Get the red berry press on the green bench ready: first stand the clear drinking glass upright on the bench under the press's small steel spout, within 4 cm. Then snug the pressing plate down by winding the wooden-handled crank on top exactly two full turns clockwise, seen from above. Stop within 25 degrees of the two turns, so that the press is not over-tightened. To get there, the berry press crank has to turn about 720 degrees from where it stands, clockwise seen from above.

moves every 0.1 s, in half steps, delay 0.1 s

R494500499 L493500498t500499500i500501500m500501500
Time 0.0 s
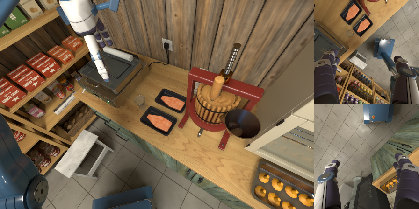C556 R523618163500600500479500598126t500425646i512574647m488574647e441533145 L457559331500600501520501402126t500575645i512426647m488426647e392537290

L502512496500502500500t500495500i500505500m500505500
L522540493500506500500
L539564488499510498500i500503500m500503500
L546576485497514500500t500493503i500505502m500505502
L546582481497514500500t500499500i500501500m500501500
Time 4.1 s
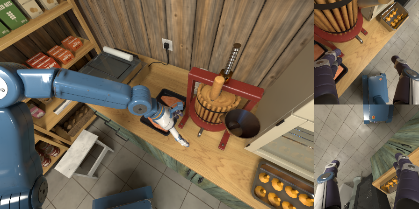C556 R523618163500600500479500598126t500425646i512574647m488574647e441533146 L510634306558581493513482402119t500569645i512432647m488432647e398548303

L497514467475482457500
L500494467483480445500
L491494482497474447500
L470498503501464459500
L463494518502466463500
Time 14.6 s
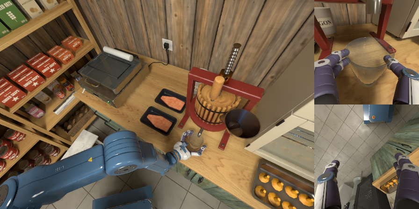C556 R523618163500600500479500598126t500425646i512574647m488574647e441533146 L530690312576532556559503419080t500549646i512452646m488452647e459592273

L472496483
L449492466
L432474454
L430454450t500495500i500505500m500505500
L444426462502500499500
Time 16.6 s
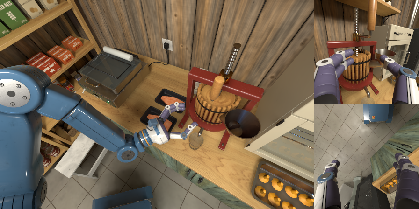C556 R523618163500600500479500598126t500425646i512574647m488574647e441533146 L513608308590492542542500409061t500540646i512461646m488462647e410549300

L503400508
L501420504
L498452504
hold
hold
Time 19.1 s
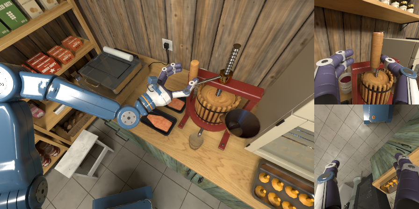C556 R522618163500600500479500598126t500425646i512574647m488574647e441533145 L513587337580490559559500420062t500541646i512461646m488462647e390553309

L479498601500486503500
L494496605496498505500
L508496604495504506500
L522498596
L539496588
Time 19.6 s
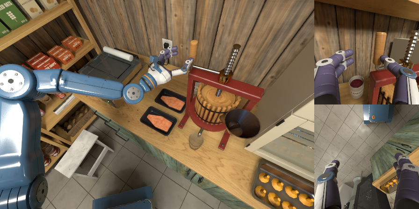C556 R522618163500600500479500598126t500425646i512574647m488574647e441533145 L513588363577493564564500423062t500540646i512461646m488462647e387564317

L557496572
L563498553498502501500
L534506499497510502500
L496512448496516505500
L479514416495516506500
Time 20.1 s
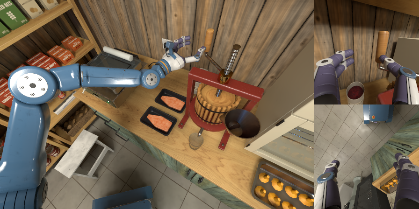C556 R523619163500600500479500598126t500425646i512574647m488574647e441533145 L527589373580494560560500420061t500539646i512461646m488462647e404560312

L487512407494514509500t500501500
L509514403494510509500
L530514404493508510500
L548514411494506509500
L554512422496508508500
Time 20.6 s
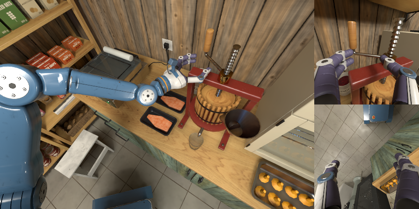C556 R522618163500600500479500598126t500425646i512574647m488574647e441533146 L530593349585504552552499414061t500540646i512461646m488462647e402554307

L557508447498512507500
L558504474500516503500
L548500501500512500500
L539500515500508500500
L534498522500508500500
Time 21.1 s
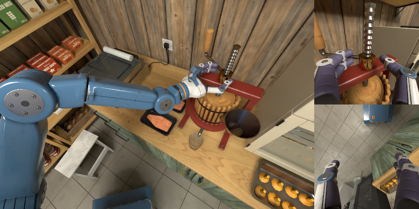C556 R522618163500600500479500598126t500425646i512574647m488574647e441533146 L546595340590507543543500410061t500540646i512461646m488462647e418550295

L533496520500512500500
L535496516499518498500
L532498513502524499500
L524500505502530499500
L515500496500532500500
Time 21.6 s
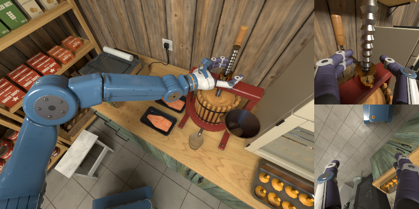C556 R522618163500600500479500598126t500425646i512574647m488574647e441533145 L556595343595507529529500404062t500540646i512461646m488460647e426557296

L513500490500532500500
L512500486500528500500m500502500
L506502488500518500500m500503500
hold
L492500496500500500500
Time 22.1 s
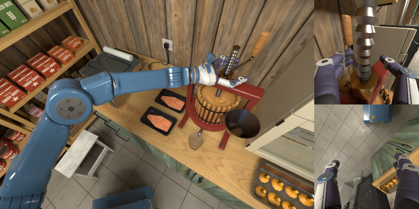C556 R522618163500600500479500598126t500425646i512574647m488574647e441533145 L561595341599507508508500400062t500540646i512461646m488459647e430564299

Lm500504500
L489498496
L488498497500498500500
L479500498500486500500
L468502501500472497500m500504499
L463504501500464497500m500501500
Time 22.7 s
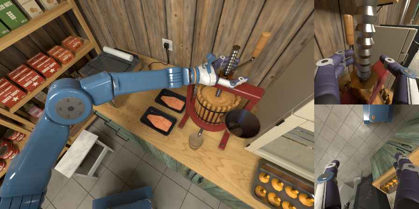C556 R523618163500600500479500598126t500425646i512574647m488574647e441533146 L560595342599507511511500401061t500540646i512461646m488461647e429563299

L464504502500462500500t500496500i500504500m500503500
L471504502501462502500t500494499i500505500m500504500
L477506500501460502500t500497500i500503500m500502500
L482508496500460500500t500492499i500506499m500506499
L481504494498460501500t500500501i500501500m500499500
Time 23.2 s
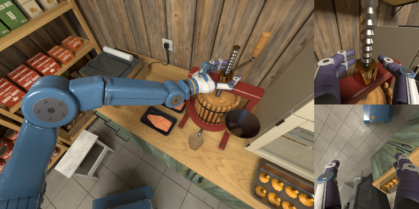C556 R522618163500600500479500598126t500425646i512574647m488574647e441533146 L554597343591506542542500409053t500536645i512465646m488466646e427555293

L481504494498462501500t500501500i500499500
L481502494500460500500i500498501
L484504495500460500500
L488504494501462502500
L490504493501462502500
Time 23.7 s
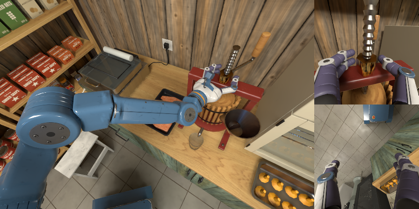C556 R522618163500600500479500598126t500425646i512574647m488574647e441533146 L551598342572507569570500428054t500536645i512465647m488465646e435553280

L491504492500464500500
L492502493497476500500
L490500497
L488496501500496500500
Lt500494500i500506500m500506500
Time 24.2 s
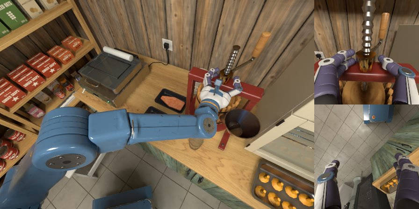C556 R523619162500600500479500598126t500425646i512574647m488574647e441533146 L550600340554508584584500446054t500536645i512465647m488465646e443557271

L491498502t500488500i500512500m500512500
Lt500488500i500513500m500512500
Lt500489500i500512500m500512500
Lt500497499i500502499m500501500
Lt500489495i500508496m500507497
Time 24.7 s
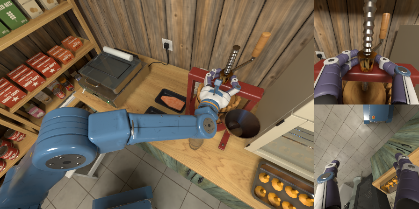C556 R523618163500600500479500598126t500425646i512574647m488574647e441533146 L550599340553507584585500447036t500527646i512474648m488474647e443557271

Lt500480492i500515494m500514495
Lt500478491i500516494m500515494
L490498500500502500500t500476492i500518495m500517495
L490496503502516499500
L488496504502530499500
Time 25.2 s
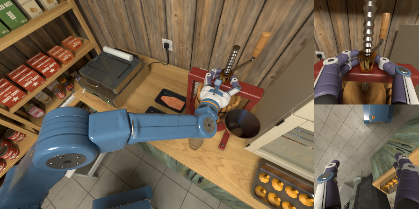C556 R523618163500600500479500598126t500425646i512574647m488574647e441533146 L550599341554508584584500446034t500526645i512475646m488475646e443557271

L486496505500538500500
L488496507500540500500
L489496506500540500500
L489496506500540500500
L490496507500540500500
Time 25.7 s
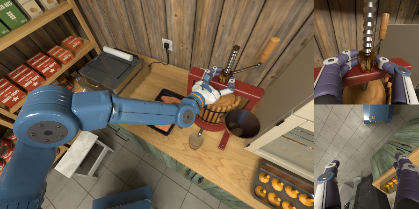C556 R523618163500600500479500598126t500425646i512574647m488574647e441533145 L550599341577507564564500423034t500526645i512475646m488475646e432552283

L492496506500538500500
L489496506500540500500
L489496506500540500500
L489496506502540499500
L489496506502538499500
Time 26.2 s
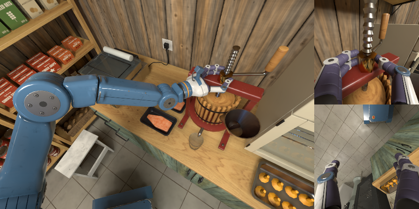C556 R523618163500600500479500598126t500425646i512574647m488574647e441533145 L550599341594507534534500406034t500526645i512475646m488475646e421555298

L489496506500538500500
L489496506500536500500t500483494i500514496m500513496
L489498506500524500500t500494498i500505499m500505499
Lt500501500i500499500m500499500
L490498500500502500500t500502500i500496500m500496500
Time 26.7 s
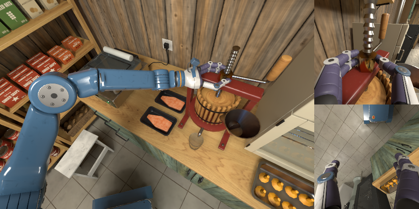C556 R523618163500600500479500598126t500425646i512574647m488574647e441533145 L549599342600507504504500400035t500527645i512475646m488475646e418562306

Lt500503500i500494500m500494500
Lt500506499i500492500m500492500
Li500495500m500495500
Lt500503500
hold
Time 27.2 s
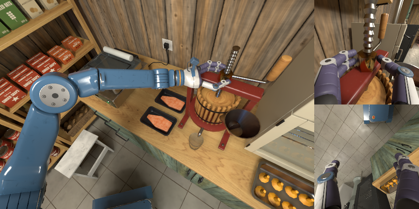C556 R522618163500600500479500598126t500425646i512574647m488574647e441533146 L549599342600507503503500400048t500533645i512468646m488468646e418562306

hold
hold
L469480496500490500500t500502500i500498500m500498500
L449464489500480497500t500499500i500500501m500499500
L440452480501472494500t500495499i500503500m500503500
L449456473501468492500t500496500
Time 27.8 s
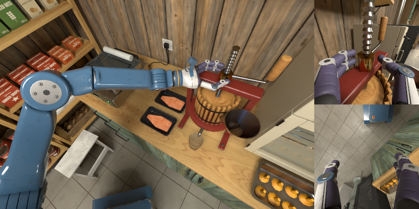C556 R523619163500600500479500598126t500425646i512574647m488574647e441533146 L546596341599506509509500400051t500535645i512466647m488467646e413559307

L485470456504468489500t500495499i500504499m500504500
L519484443505468486500t500498501i500503500m500503501
L549494438506474488500t500496500i500503500m500503500
L562494443504482489500t500499500i500502500
L572492463502490493500t500495499i500504499m500504499
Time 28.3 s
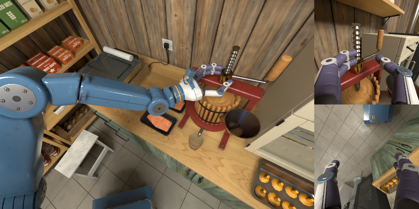C556 R522618163500600500479500598126t500425646i512574647m488574647e441533146 L545589330594496534534500406041t500529645i512471646m488471647e417549294

L575490486t500501500i500501500m500501500
L577490502i500499500
L579492508m500499501
L581494514
L576510515498500504500t500495500i500505500m500505500
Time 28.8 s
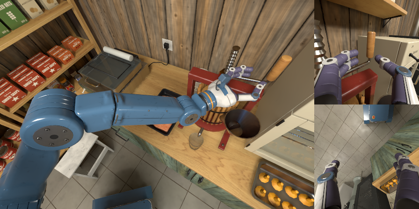C556 R522618163500600500479500598126t500425646i512574647m488574647e441533146 L567588325592493538538500407039t500528645i512472646m488473646e437556280

L559526515498500507500t500499500i500501500m500501500
L539532515498500507500t500494499i500504500m500505499
L511528512t500496500i500504500m500505500
L491532504
Lt500497500i500504500m500504500
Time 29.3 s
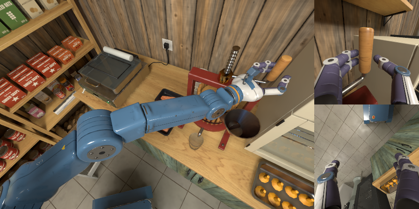C556 R523618163500600500479500598126t500425646i512574647m488574647e441533145 L584588329592493538538500407031t500524645i512476646m488477646e450572278

Lt500496500i500504500m500505500
Li500504500
Lt500499500i500501500m500501500
L482554496t500495499i500504499m500504499
L481554494496500511500t500499500i500501500m500502500
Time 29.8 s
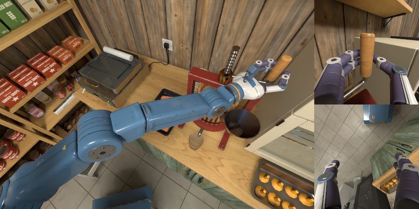C556 R523618163500600500479500598126t500425646i512574647m488574647e441533146 L584587330592492538538500407020t500519645i512481646m488482647e450573279

Lt500494498i500505499m500506498
L481550492t500501501i500501501m500499501
Lt500498500i500502500m500502500
Lt500503502i500499501m500497501
L479546486
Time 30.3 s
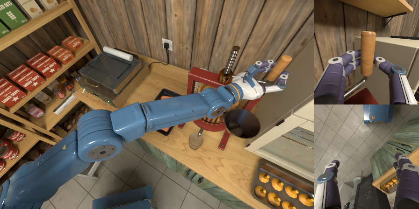C556 R523618163500600500479500598126t500425646i512574647m488574647e441533146 L584587330592493538538500407014t500516645i512484646m488485646e450573279

L471534469498502507500
L462520453498504504500
L454510442500504503500
L442502436500504503500
L426504436500504503500
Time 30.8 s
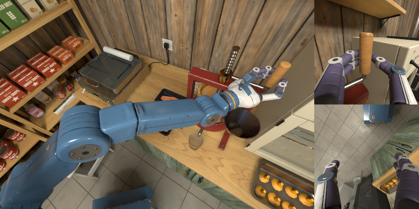C556 R523618163500600500479500598126t500425646i512574647m488574647e441533146 L578587321593492536536500407018t500518646i512482647m488483647e446564276

L413502445500504500500
L403494458
L395494474500498500500
L394494492500496500500i500501499
L392494509500494500500t500503500i500497499m500496500
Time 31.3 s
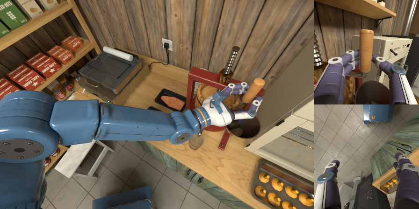C556 R523618163500600500479500598126t500425646i512574647m488574647e441533146 L555588309594493535535500406019t500518646i512482647m488483647e431546273

L388496527500490500500
L385496544500486500500t500506500i500494500m500493500
L389496559500484500500t500505499m500495500
L398498574500482500500t500507499i500493501m500493500
L406498588500478500500t500506499i500495500
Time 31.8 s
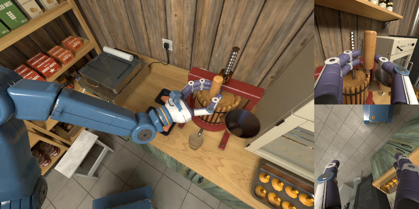C556 R522618162500600500479500598126t500425646i512574647m488574647e441533145 L528588317590493543543500410032t500526646i512477646m488476647e409540288

L416500598500474497500t500508499i500493500m500493500
L430500600502470496500
L444500605504470495500t500507499i500493500m500493500
L460500610503474498500t500505499
L476500614500484500500t500507499i500492500m500493500
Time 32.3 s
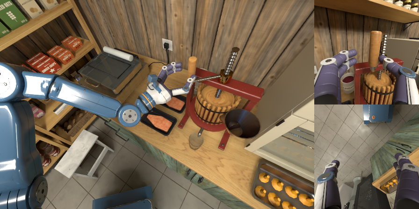C556 R522618163500600500479500598126t500425646i512574647m488574647e441533145 L512588341579490561561500421052t500538645i512468647m488468647e390554310

L491498614498494504500t500505500i500494500
L507496612496500505500t500505500i500495500m500495500
L524496602
L545496589t500500501
L564496572498500501500t500497501
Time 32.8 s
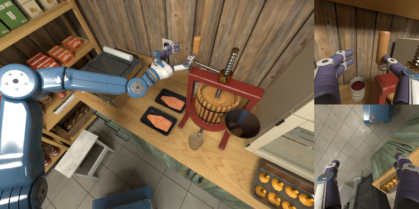C556 R522618163500600500479500598126t500425646i512574647m488574647e441533145 L516588369577492564564500423067t500546644i512462647m488461647e390563316

L557500535498506501500t500496501
L520508480496512505500t500495501
L485514434495516506500t500496500
L478512411495516506500
L493512405494512509500
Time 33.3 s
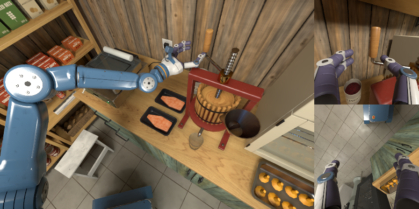C556 R523619163500600500479500598126t500425646i512574647m488574647e441533146 L526591367582496557557500418063t500541646i512461647m488461647e400560313

L519514403493508510500
L540514407494508509500
L552514413494508509500
L555512431496510508500
L557506457498514504500
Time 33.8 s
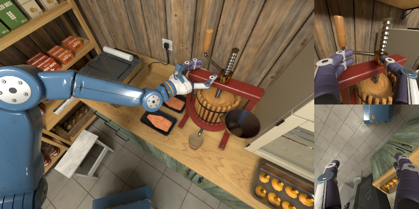C556 R523619162500600500479500598126t500425646i512574647m488574647e441533146 L535595343586506550550500413062t500540645i512461647m488461647e407551302

L554502485500514500500
L544500509500510500500
L537498519500508500500
L536496521500510500500
L534496519500514500500
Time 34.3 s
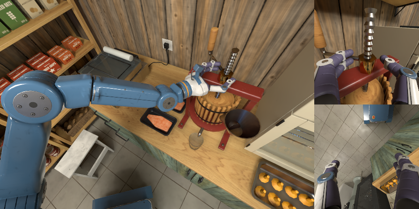C556 R522618163500600500479500598126t500425646i512574647m488574647e441533146 L549596341591507541541500409062t500540645i512461647m488460646e421552295

L534496515500520500500m500501500
L529498508500526500500
L520500500502530499500
L512502493502532499500
L513500488500530500500m500503500
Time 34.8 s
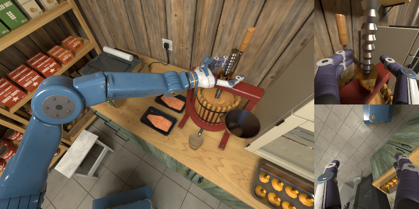C556 R522618163500600500479500598126t500425646i512574647m488574647e441533145 L558595343597507521521500402063t500540645i512461647m488459646e427559298

L510500487498524501500
hold
hold
L490498497502500499500m500504500
hold
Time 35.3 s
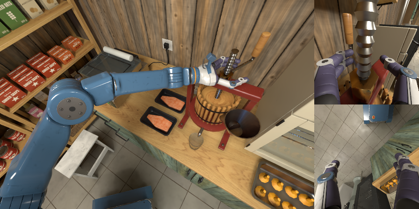C556 R523618163500600500479500598126t500425646i512574647m488574647e441533145 L561596341599508508508499400063t500540645i512461647m488460646e430564299

hold
L479500498500484500500
L468502501502470499500
L463504501502464499500m500501500
L464506502500462500500t500496500i500504500m500503500
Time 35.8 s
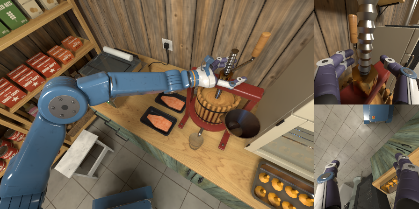C556 R523618163500600500479500598126t500425646i512574647m488574647e441533146 L558596342598507520520500402061t500540645i512461647m488463646e428561298

L470506500500462500500t500494500i500505500m500505500
L476506498500460500500t500496500i500503500m500502500
L480506497500460500500t500492499i500506499m500506499
L482504496498462501500t500501500i500501500m500499500
L484504495498462501500t500501500i500499500
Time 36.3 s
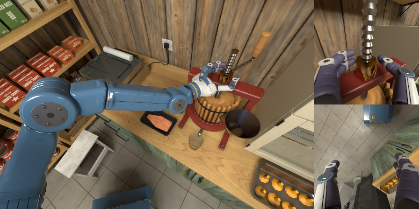C556 R523618163500600500479500598126t500425646i512574647m488574647e441533146 L553598343586506551551500414049t500533645i512467646m488468646e429555291

L484504495500460500500
L484504495501460502500
L485502494501462502500
L488502491500462500500
L490504490500464500500
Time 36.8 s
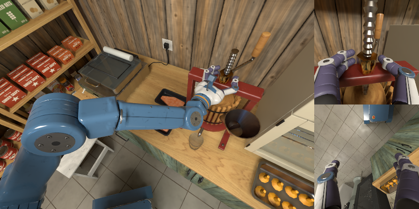C556 R523618163500600500479500598126t500425646i512574647m488574647e441533146 L550599342565507576576500435053t500536645i512465646m488465646e437554278

L491504494498476501500
L492500499
L490496503
Lt500494500i500506500m500506500
L491498502502498499500t500488500i500512500m500512500
